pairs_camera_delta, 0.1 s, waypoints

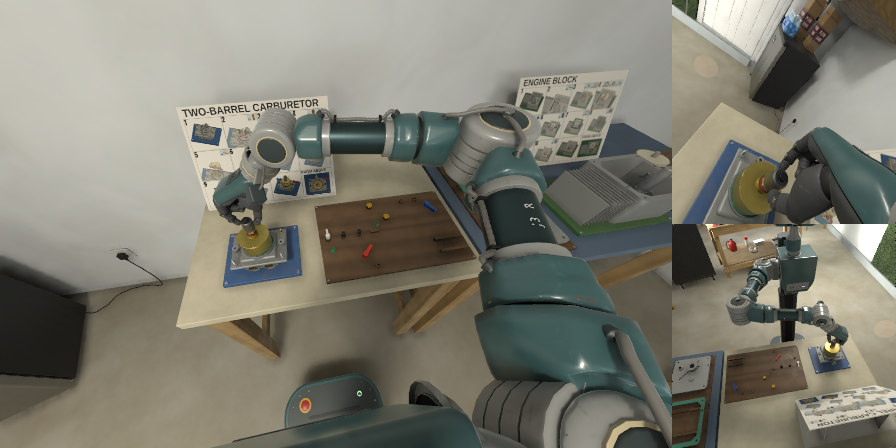R -201 -8 502, -1 60 80, -100 0 -1, 16, tips 15 25 124, 16 67 125, 6 45 70, -10 42 62, -22 41 56. Base. Head -10 52. Camera 546, 0 -61 -79

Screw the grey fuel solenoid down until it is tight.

position x=+0 y=-1 z=+0 rotation rx=+0.4 ry=-0.1 rz=+0.2 grip=-8 thumb thumb_x=-16 thumb_y=+7 thumb_z=+0 index index_x=+15 index_y=-6 index_z=+0 middle middle_x=+0 middle_y=+0 middle_z=-1 ring ring_x=+0 ring_y=+0 ring_z=+0 little little_x=+1 little_y=+0 little_z=-1 | base forward=+0 left=+0 turn_left=+0.0 | head pan=+0.5 tilt=-0.1
